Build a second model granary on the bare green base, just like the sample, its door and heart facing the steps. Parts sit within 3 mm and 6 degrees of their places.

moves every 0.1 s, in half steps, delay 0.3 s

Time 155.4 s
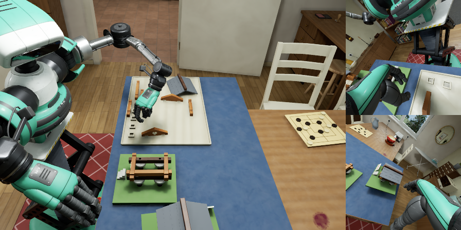C539 R451626324500600501599500488096t515488623i521606624m504606625r487607622l472604602e368639321 L473689476501600499571500570026t515474625i523433626m506432626r490460566l478461559e438635555

L476536634502546501500e453508535
L476540632502546501500
L477546630502544501500
L479552621502540501500
L482556608502536501500
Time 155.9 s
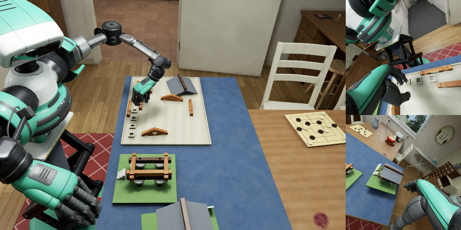C539 R451626323500600501599500488096t515488623i521606624m504606625r487607622l472604602e368639321 L467697511501600499593499536026t515474625i523433626m506432626r490460566l478461559e425638566

L486556582502528500500
L491552554502520500500
L495542528
L499528511
L500514502
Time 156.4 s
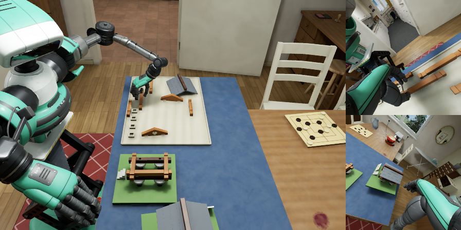C539 R451627324500600501599500488096t515488623i521606624m504606625r487607622l472604602e368639321 L463710538501600499600499506026t515474625i523433626m506432626r490460566l478461559e417641570

hold
hold
L500516498502502500500
L500530498
L500532498
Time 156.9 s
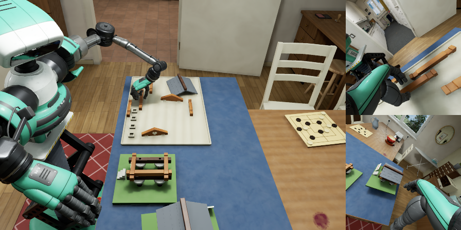C539 R451627323500600501599500488096t515488623i521606624m504606625r487607622l472604602e368639321 L463715540501600499600499503026t515474625i523433626m506432626r490460566l478461559e417642570

L500526500t500496500i500503500m500504500
L500516500t500493500i500506500m500506500
L500508500
L500504500t500494500i500506500m500506500
L500506500t500494500i500506500m500506500
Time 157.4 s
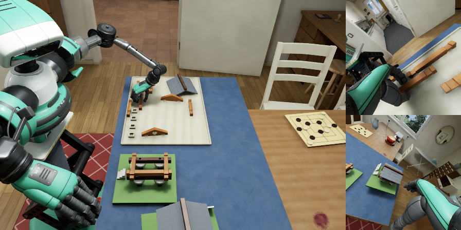C539 R451627323500600501599500488096t515488623i521606624m504606625r487607622l472604602e368639321 L463720540501600500600499502023t515472625i523434626m506434626r490460566l478461559e419643569

L500504500t500498499i500502499m500506499
L500502500t500493498i500503499m500502499
L500488500t501486495i499505498m500504497r500499498l501500498
L500472500t502479493i499508497m500507496r500500497
L500472500i498509497l501500497
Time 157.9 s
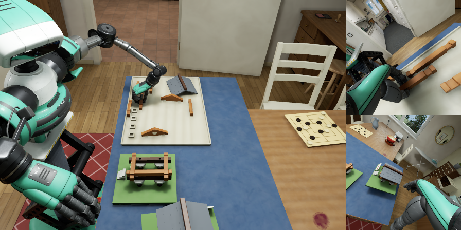C539 R451627323500600501599500488096t515488623i521606624m504606625r487607622l472604602e368639321 L463721540501600500600499502013t515469625i524440626m506441626r490460566l478461559e419643569

L500482500i498510497m499509496r500500497
L500492500500500502500r500500497l500500498
Lr500500497l500500498
Lr500500497l500500498
hold
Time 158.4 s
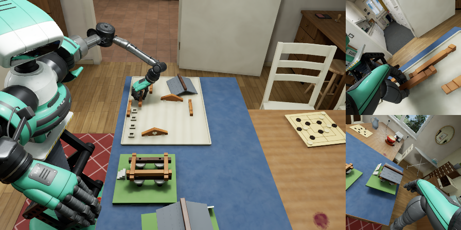C539 R451627323500600501599500488096t515488623i521606624m504606625r487607622l472604602e368639321 L463715540501600500600499503011t515466625i524440626m506440625r490460562l479460556e417642570

L500498498r500499497l500499498
L501482487500494500500
L507462471500488500500e506484499
L515452438502476500500r499499498l500499498
L522450406502464500500
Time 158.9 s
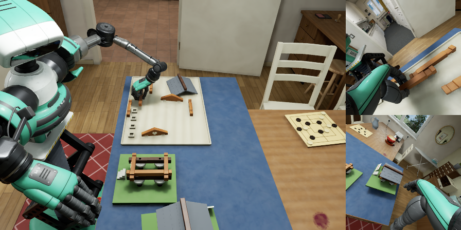C539 R451627324500600501599500488096t515488623i521606624m504606625r487607622l472604602e368639321 L463714539500600500600500503011t515466625i524440626m506440625r491460558l479460553e417642570

L526458384500456502500
L528466375500452502500r500498499
L529472371500448502500e549488467
L529476371500448500500e547484465
L529480369500448500500
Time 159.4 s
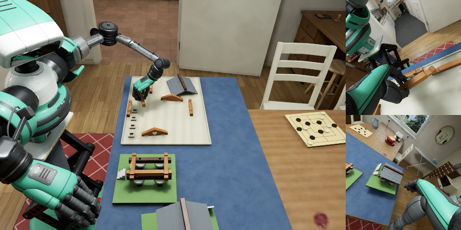C539 R451626323500600501599500488096t515488623i521606624m504606625r487607622l472604602e368639321 L467702518500600502595500531011t515466625i524440626m506440625r490458556l478459551e427639565

L529484369500448500500
L531488368498448500500
L531490368498448500500e542488454
L531492368498446500500e543484448
L530494367498446499500e542486444
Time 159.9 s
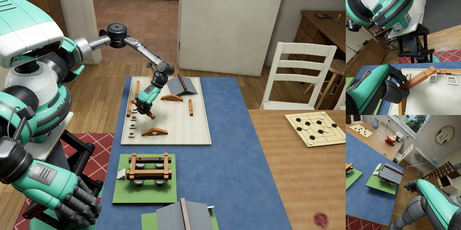C539 R451627323500600501599500488096t515488623i521606624m504606625r487607622l472604602e368639321 L475696484497600503570500571011t515466625i523440626m506440625r490457556l478459551e440638554

L530498367498448499500e540486438
L529502369498448499500e539484432
L530504375498450499500e534478430
L526512384498454499500
L522518408498462499500
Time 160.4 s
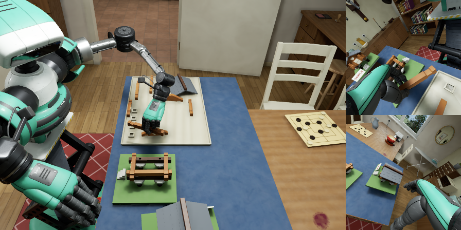C539 R451627324500600501599500488096t515488623i521606624m504606625r487607622l472604602e368639321 L481694452495600502535500594011t515466625i523440626m506440625r490457556l478459551e449635541

L515522436498474499500
L508524467500486498500
L503522489500494498500
L500514500
hold
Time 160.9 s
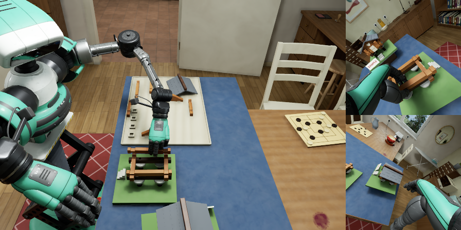C539 R451627323500600501599500488096t515488623i521606624m504606625r487607622l472604602e368639321 L487696426494600499499501600011t515466625i523440626m506440625r490457556l478459551e456632524

hold
hold
L500504500498500500500
L502504501494502501500
L503504503
L500508502
